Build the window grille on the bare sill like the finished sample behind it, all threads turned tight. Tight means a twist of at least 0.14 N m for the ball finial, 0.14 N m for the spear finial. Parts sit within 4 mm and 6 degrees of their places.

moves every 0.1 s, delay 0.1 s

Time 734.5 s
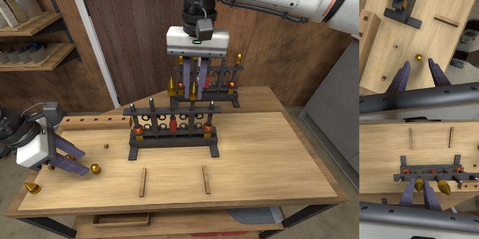C546 R508575345500600501405500533024e570514302 L427613313523596515553500415052e365538245 E497546

R499500500501557501500
R500500500501557502500e503492497
R500500501501556502500
R500500501501556501500
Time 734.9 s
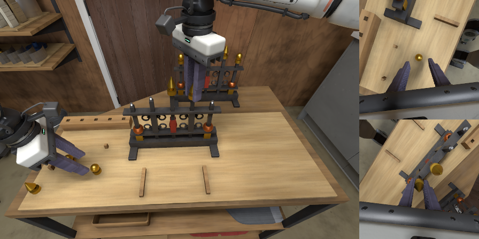C546 R508576345501600501452500588024e569512301 L427613313523596515553500415052e365538245 E497546

R499500501501556501500
R500500501501557501500
R500500501501557501500e500490496
R500500501501556501500
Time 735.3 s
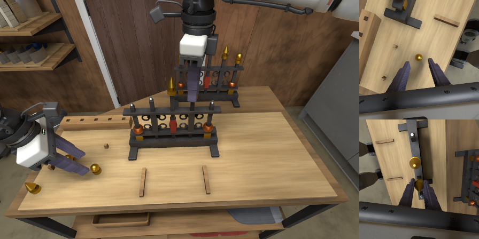C546 R508576345501600500544500590024e568509300 L427613313523596515553500415052e365538245 E497546

R500500501501556501500
R500500501501556500500
R500500500501557500500
R500500500501557500500
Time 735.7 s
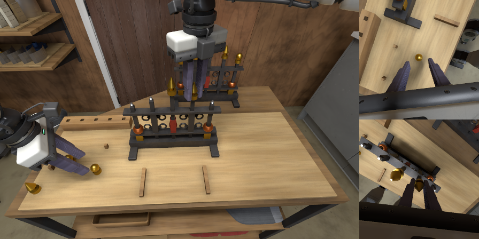C546 R508576345500600500593500537024e568507299 L427613313523596515553500415052e365538245 E497546

R500500501501556500500
R500500501500556500500e495489495
R500500501500556500500
R500500500501557500500
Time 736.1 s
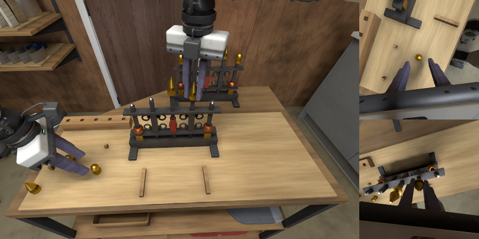C546 R508576345500600500589500455024e566503298 L427613313523596515553500415052e365538245 E497546

R500500500501557501500
R500500500501556501500
R499500501500556501500
R499500501500552501511
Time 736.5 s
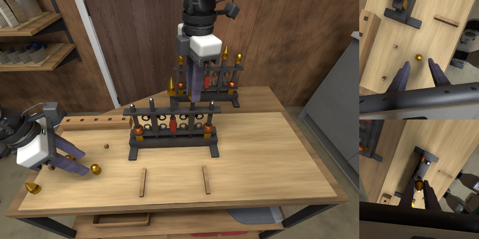C546 R508576345500600500515500401024e564498295 L427614313523596515553500415052e365538245 E497546

R500500501501533500500
R500500500501512500500
hold
hold
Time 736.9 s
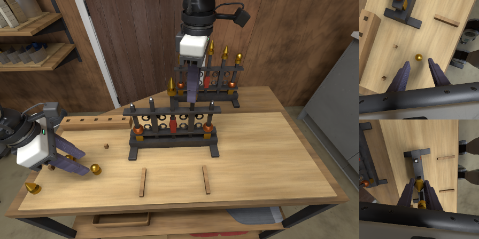C546 R508576345500600500475500403035e563497294 L427614313523596515553500415052e365538245 E497546

hold
R500500500500496500500
R500500500500477500500
R500500500500456500500e503506504
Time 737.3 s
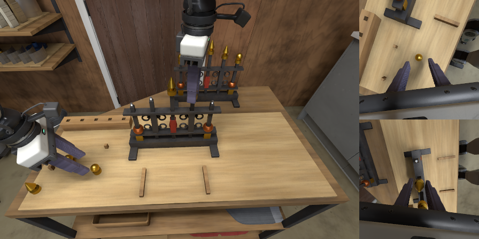C546 R508576345500600501478501403035e563497294 L427614313523596515553500415052e365538245 E497546

R500500500500445499500
R500500500500443499500
R500500500500444500500
R501500500500444500500
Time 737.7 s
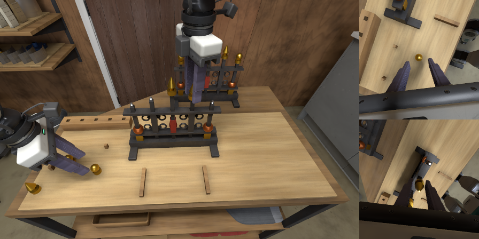C546 R508576345500600500558500419035e566501297 L427614313523596515553500415052e365538245 E497546

R500501500500444499500
R500501500500444499500
R500500501500444499500
R500500501500443500500e503505502
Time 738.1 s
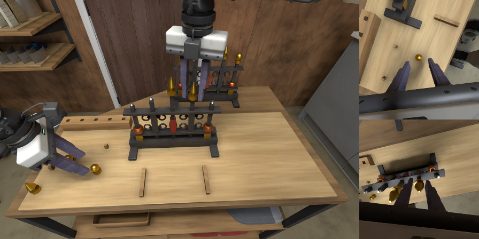C546 R508576345501600500598500479035e567505298 L427614313523596515553500415052e365538245 E497546

R500500500500443500500
R500500500500444500500
R500500500500444500500
R500500500500444500500
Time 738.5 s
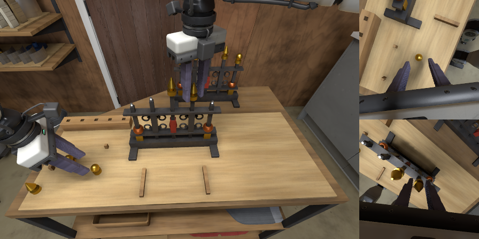C546 R508576345500600501574499567035e569509300 L427614313523596515553500415052e365538245 E497546

R500500500501444499500
R500500500501444499500
R500500500500444499500
R500500501500443499500e500504501
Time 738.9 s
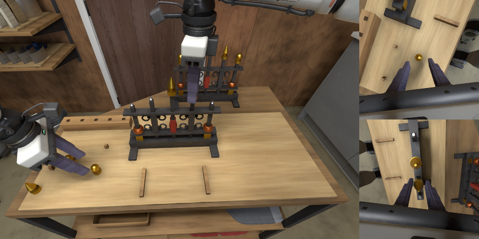C546 R508576345500600502509498600035e570511301 L427614313523596515553500415052e365538245 E497546

R500500500500443499500
R500500500500444499500
R500500500499444499500
R500500500499444500500
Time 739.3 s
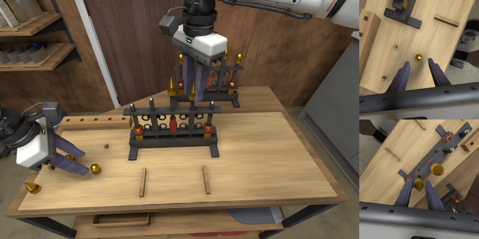C546 R508576345500600502431499573035e570513302 L427613313523596515553500415052e365538245 E497546

R500501500500444500500
R500500500500444499500
R500500500500443499500e499503501
R499500500500447499484
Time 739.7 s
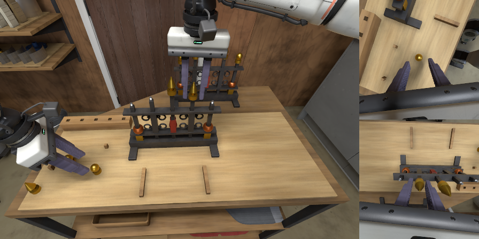C546 R508576345499600501400499497035e570517302 L427613313523596515553500415052e365538245 E497546

R500500500500467500500
R500500500500488500500
hold
hold
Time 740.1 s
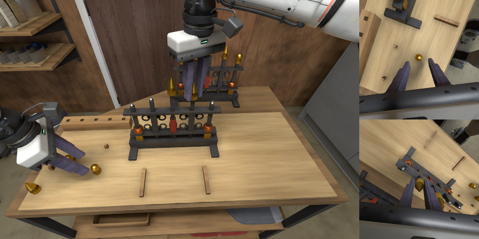C546 R508576345499600500414499449024e570518303 L427614313523596515553500415052e365538245 E497546

hold
R500500500501500500493
R500500500501500500504
hold
hold
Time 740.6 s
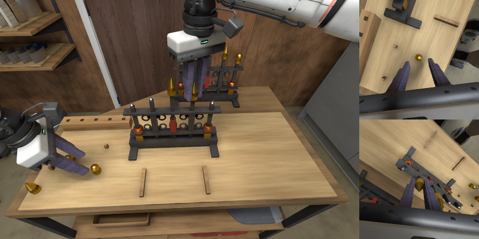C546 R508576345499600501414500449024e570518303 L427614313523596515553500415052e365538245 E497546

R500500501500524500500
R500500501500547500500
R500500500500556500500
R500500500500556500500e499493498
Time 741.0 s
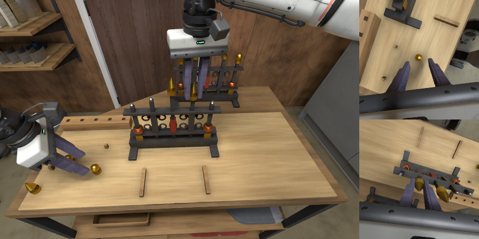C546 R508576345500600501400500491024e570517303 L427614313523596515553500415052e365538245 E497546

R500500500500556501500
R500500500500556501500
R499500500500557501500
R499500500500557501500e499492498
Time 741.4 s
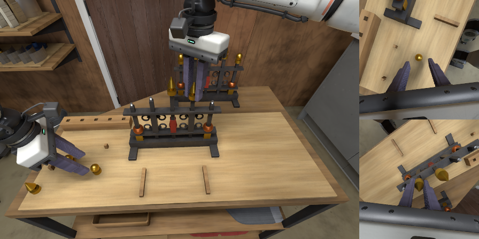C546 R508576345500600500435500576024e569514302 L427613313523596515553500415052e365538245 E497546

R499500500500556501500
R499500501500556501500
R499500501500557502500
R499500501501557501500
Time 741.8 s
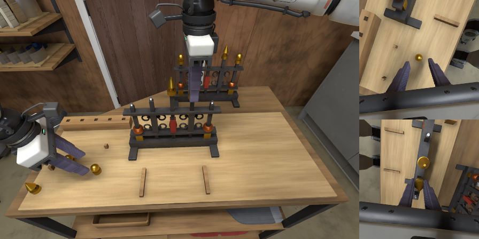C546 R508576345500600500514500599024e569511301 L427614313523596515553500415052e365538245 E497546

R500500501501556501500e501491496
R500500501501556501500
R500500501500557501500
R499500501500557501500
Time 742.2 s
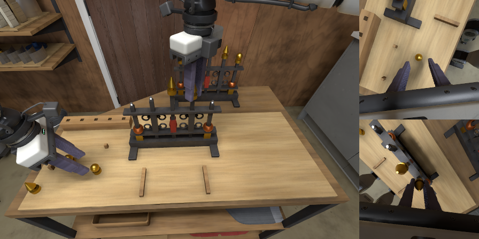C546 R508576345500600500577500564024e569508300 L427613313523596515553500415052e365538245 E497546

R499500500500556501500
R499500500500556501500e498489496
R499500500500557501500
R500500500500557501500
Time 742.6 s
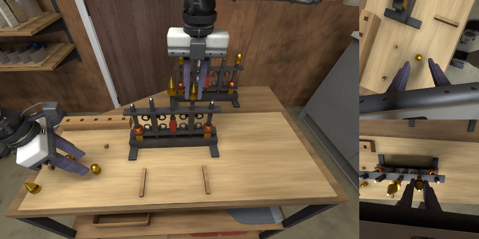C546 R508576345500600500599500485024e567505299 L427613313523596515553501415052e365538245 E497546

R500500501500556501500
R500500501500556501500
R499500501500557501500
R499500501501557501500
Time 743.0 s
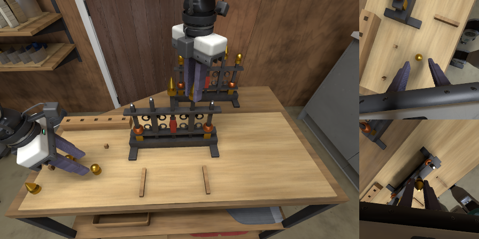C546 R508576345500600500554500416024e566502297 L427614313523596515553500415052e365538245 E497546

R500500501501556501500e495488493
R500500501501552501511
R500500501501533501500
hold
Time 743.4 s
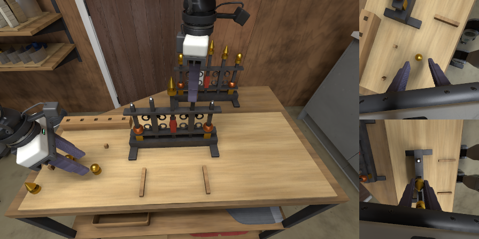C546 R508576345500600500479500402024e563497295 L427613313523596515553500415052e365538245 E497546

R500500500500502500500
R500500500500496500500
R500501500500476500500
R500501500501455500500
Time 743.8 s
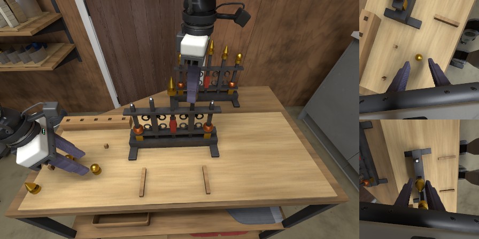C546 R508576345499600501481501402035e563497294 L427613313523596515553500415052e365538245 E497546

R500500500501445500500
R500500499500443499500
R500500500500443499500
R500500500500443500500e504507504
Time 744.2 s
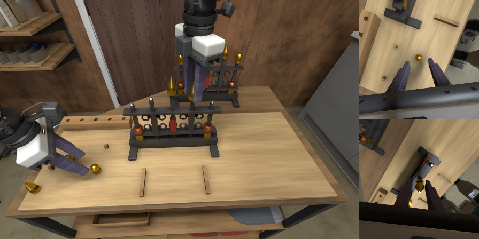C546 R508576345499600501559501419035e566501297 L427613313523596515553500415052e365538245 E497546

R500500500501443500500
R501500500501443500500
R500500500500443499500
R500500500500443499500
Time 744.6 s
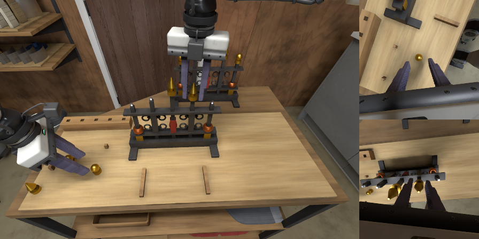C546 R508576345499600501600501491035e568505298 L427614313523596515553500415052e365538245 E497546

R499500500501443500500
R500501500501443500500
R500500500500443500500
R500500500500443499500e499505502
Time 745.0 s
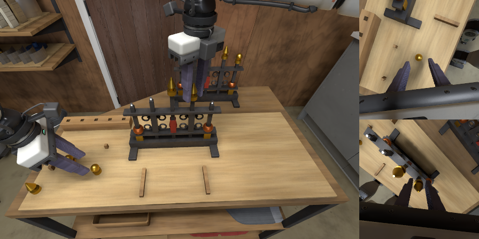C546 R508576345499600500564500577035e569510300 L427614313523596515553500415052e365538245 E497546

R500500500500443499500
R500500500500443500500
R500500500500443500500
R500500500501443500500
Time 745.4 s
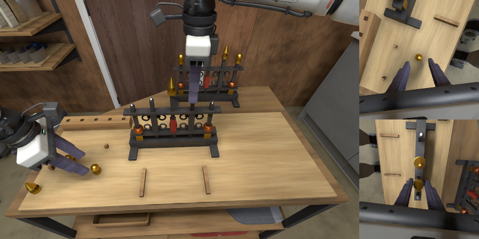C546 R508576345499600500495500600035e569512301 L427613313523596515553500415052e365538245 E497546

R500501499501443499500
R501500500500443499500
R500500500500443500500e500503501
R500500500500446500484
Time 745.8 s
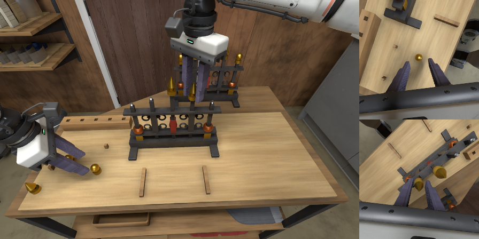C546 R508576345500600501421499562035e570515302 L427613313523596515553500415052e365538245 E497546

R500500500500466500500
R500500500500488500500
hold
hold
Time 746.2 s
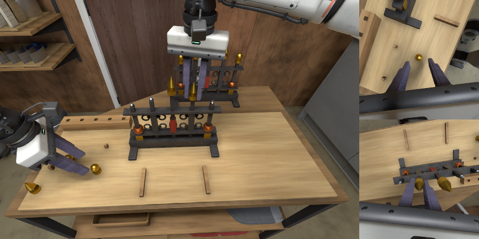C546 R508576345499600500403499525024e570516302 L427613313523596515553500415052e365538244 E497546

hold
R500500500500500500493
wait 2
R500500500500525500500
R500500500500549500504
R499500500500558500500
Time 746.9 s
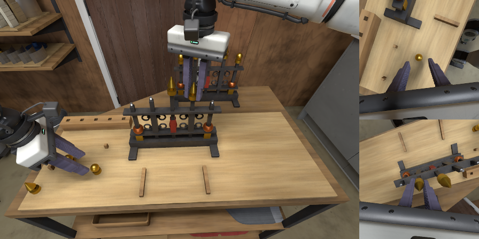C546 R508576345500600501418499557024e570515302 L427613313523596515553500415052e365538245 E497546

R499500500500559500500
R499500500500559500500e497491498
R499500500500559501500
R499500500500559501500
